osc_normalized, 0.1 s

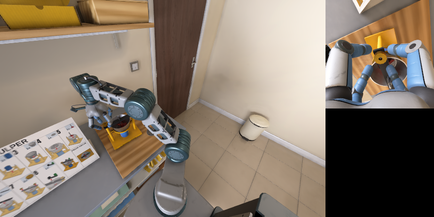R 548 55 213, 0 0 -100, 36 -93 0, 52, tips 0 -36 157, 36 0 157, 0 35 157, -36 0 158. Base. Camera 0 104 702, 54 -52 -66, -70 -72 0

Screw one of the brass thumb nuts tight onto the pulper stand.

[0.000, 0.000, 0.000, -0.004, 0.005, 0.348, 0.35, 0.000, 0.000, 0.000, 0.000, 0.000, 0.000, 0.000, 0.000, 0.000, 0.000, 0.000, 0.000, 0.000, 0.000, 0.000]
